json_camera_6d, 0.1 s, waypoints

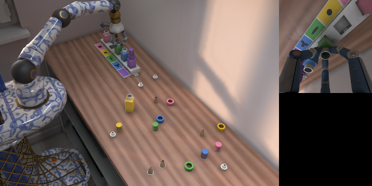R -132 -311 1794, 5 73 68, 71 -50 49, 29, tips 0 -22 145, 20 11 146, -20 10 146. Base. Camera 1110, 1 -73 -69
{"arm": {"position": [-0.132, -0.311, 1.794], "rotation": [-0.703, -0.459, 0.544, 0.710, -0.502, 0.494], "gripper": 0.029, "thumb": [0.000, -0.022, 0.145], "index": [0.020, 0.011, 0.146], "middle": [-0.020, 0.010, 0.146]}, "base": [0.000, 0.000, 0.000]}

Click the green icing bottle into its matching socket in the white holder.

{"arm": {"position": [-0.132, -0.317, 1.787], "rotation": [-0.703, -0.458, 0.544, 0.710, -0.502, 0.494], "gripper": 0.030, "thumb": [0.000, -0.022, 0.145], "index": [0.021, 0.011, 0.146], "middle": [-0.021, 0.011, 0.146]}, "base": [0.001, -0.001, 0.000]}
